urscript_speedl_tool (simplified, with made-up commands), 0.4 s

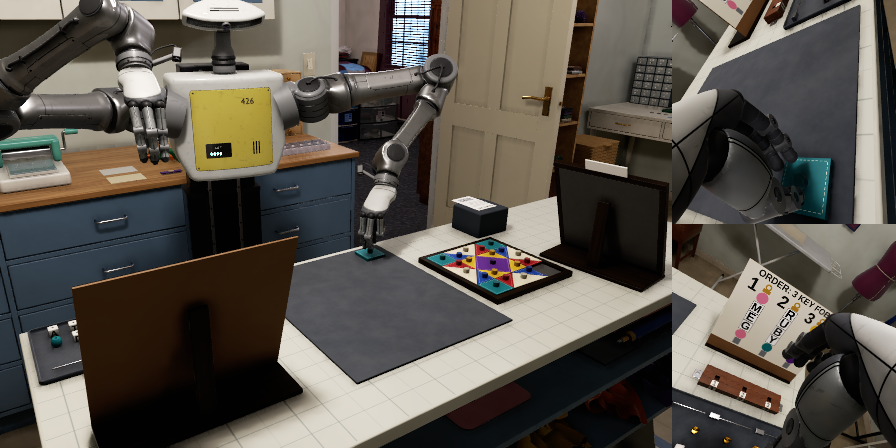R -337 235 1021, 0 100 0, 39 0 -92, 104, tips 9 -10 133, 25 112 135, 7 113 135, -11 113 131. L 94 557 1344, 0 100 0, 37 0 93, 24, tips 15 -30 134, 25 -70 135, 7 -71 135, -11 -44 71. Base. Camera 1423, 0 35 94, 100 0 0

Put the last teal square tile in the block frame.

right: speedl(in_tool([0.000, 0.000, 0.000, 0.00, 0.00, 0.00]), a=5)
right: rq_move(0)
right: set_thumb([0.000, 0.000, 0.000])
right: set_index([0.000, 0.000, 0.000])
right: set_middle([0.000, 0.000, 0.000])
right: set_ring([0.000, 0.000, 0.000])
left: speedl(in_tool([0.003, -0.003, 0.037, 0.00, 0.00, 0.00]), a=5)
left: rq_move(225)
left: set_thumb([0.003, -0.020, 0.000])
left: set_index([0.000, 0.011, 0.000])
left: set_middle([0.000, 0.012, -0.001])
left: set_ring([0.000, 0.000, 0.000])
set_base([0.000, 0.000, 0.000])
